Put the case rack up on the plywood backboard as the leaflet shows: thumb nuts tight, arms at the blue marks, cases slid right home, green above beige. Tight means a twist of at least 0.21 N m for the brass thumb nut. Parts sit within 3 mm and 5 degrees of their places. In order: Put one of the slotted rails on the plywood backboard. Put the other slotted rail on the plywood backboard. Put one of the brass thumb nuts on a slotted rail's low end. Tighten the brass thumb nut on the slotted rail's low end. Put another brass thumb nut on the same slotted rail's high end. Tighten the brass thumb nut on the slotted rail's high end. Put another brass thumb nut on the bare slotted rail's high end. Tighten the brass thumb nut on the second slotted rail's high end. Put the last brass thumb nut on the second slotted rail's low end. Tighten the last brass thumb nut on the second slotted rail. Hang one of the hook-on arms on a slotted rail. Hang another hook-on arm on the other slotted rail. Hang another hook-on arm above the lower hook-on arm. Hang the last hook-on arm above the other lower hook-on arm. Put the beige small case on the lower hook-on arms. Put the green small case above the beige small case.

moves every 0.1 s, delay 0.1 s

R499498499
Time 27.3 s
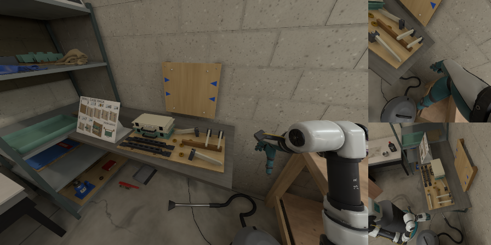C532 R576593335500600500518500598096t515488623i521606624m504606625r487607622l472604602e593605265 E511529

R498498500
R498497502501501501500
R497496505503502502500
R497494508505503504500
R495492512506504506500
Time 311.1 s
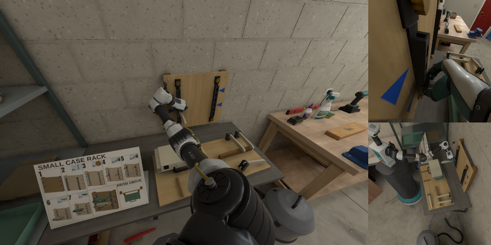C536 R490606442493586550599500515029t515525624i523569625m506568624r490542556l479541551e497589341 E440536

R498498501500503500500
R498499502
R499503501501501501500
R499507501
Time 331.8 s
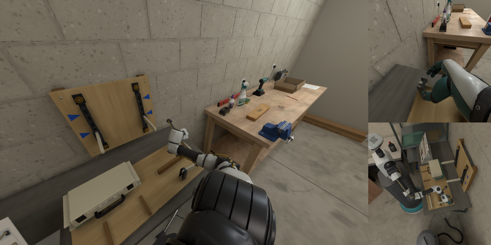C536 R487651421462579548579501562049t515515624i524579626m506579625r490540566l479539560e540612323 E440536

R494509506
R497505503
R499501500
hold
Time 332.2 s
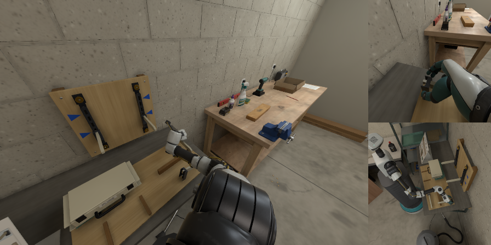C536 R484655424462579548578500562049t515515624i524579626m506579625r490540566l479539559e534615322 E440536

hold
R500501499t500505500i500494500m500495500
R500502500
Rt500505500i500493500m500495500
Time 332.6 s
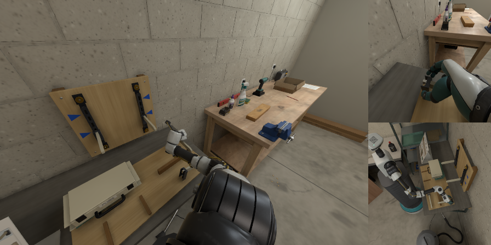C536 R484655424462579548578500562044t515517624i524576626m506576625r490540566l479539559e534615322 E440536

R500502499t500504500i500493500m500495500
Rt500504500i500493500m500495500
Rt500504500i500498499m500495500
Rt500499500m500495500
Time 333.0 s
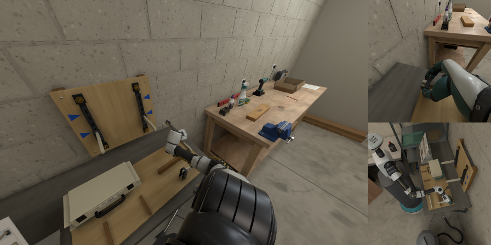C536 R485655424462579548579500562034t515521624i524570626m506570626r490540566l479539559e533615322 E440536

Rt501507499i499493499m500497499
Rt502523494i498485497m500490496r500500498l500501498
Rt504537487i497478494m499484493r500500497l500500497
Rt504540484i497477492m499482492
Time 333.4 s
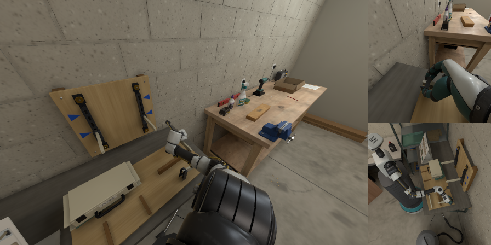C536 R485655424462579548579500562031t515522624i524568626m506568625r490540565l479540558e533615322 E440536

Rt504541483i497477492m499482492r500500497l500500498
Rr500500497l500500498
R499494498l500500498
R499483498i498476492r500500497l500501498
